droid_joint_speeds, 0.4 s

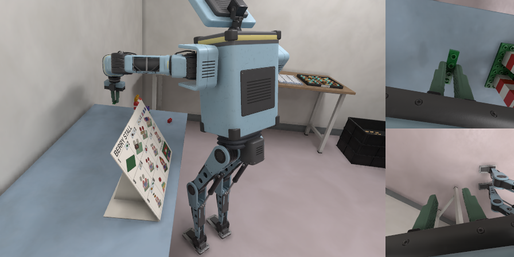R joints 129 59 -124 115 -85 72 135, 426 -314 183, 1 0 -100, -99 -11 -1, 44. L joints 99 44 -102 64 92 -72 -24, 578 395 83, 1 1 -100, -70 -72 -1, 15. Torso joints 480. Base. Camera -782 910 681, 67 -57 -47, -61 -79 9

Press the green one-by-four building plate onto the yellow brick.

[0.00, 0.00, 0.00, 0.00, 0.00, 0.00, 0.00, 0.60, 0.29, 0.32, 0.07, 0.99, -0.10, -0.31, 0.80, 1.00, 0.000, 0.000, 0.000, 0.000]
